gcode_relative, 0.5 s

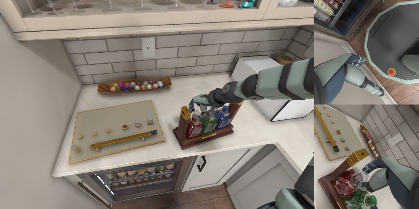R 476 -292 1104, -1 3 -100, 95 31 0, 32, tips 12 17 105, 20 61 106, 5 61 105, -8 34 53. L 27 189 481, -61 0 -79, -79 0 61, 81, tips 13 10 103, 18 -89 104, 3 -89 105, -11 -90 102. Base. Head -15 45. Camera 131 -23 1563, 68 -19 -71, -26 -96 0

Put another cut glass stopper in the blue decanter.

T1 G91 G1 X0.3 Y-0.7 Z11.6 A0.0 B0.0 C0.0 S41.3
T1 M100 (thumb) 0.1 -5.2 0.0
T1 M100 (index) 0.0 4.9 0.0
T1 M100 (middle) 0.0 4.9 0.0
T1 M100 (ring) 0.0 0.2 1.0
